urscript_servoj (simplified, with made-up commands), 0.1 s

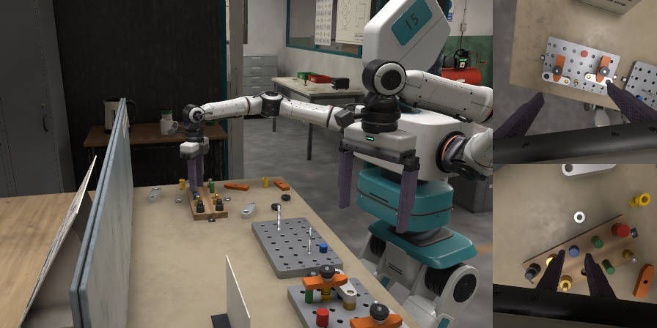R joints 106 48 -113 55 -75 87 -127, 565 -454 924, 0 0 -100, -75 -66 0, 40. L joints 134 44 -118 69 -63 105 -150, 499 360 1127, 0 0 -100, 17 -99 0, 128. Torso joints 317. Base. Camera 1066 963 1476, -42 -86 -30, -90 44 0
right: servoj([1.8426, 0.8359, -1.9683, 0.9534, -1.3065, 1.5237, -2.2220])
right: rq_move(176)
left: servoj([2.3407, 0.7741, -2.0574, 1.2070, -1.1075, 1.8391, -2.6097])
left: rq_move(0)
set_torso([0.317])
set_base([0.000, 0.000, 0.0000])

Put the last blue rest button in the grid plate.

right: servoj([1.8388, 0.8414, -1.9602, 0.9675, -1.3185, 1.5172, -2.2117])
set_base([0.000, 0.000, 0.0001])
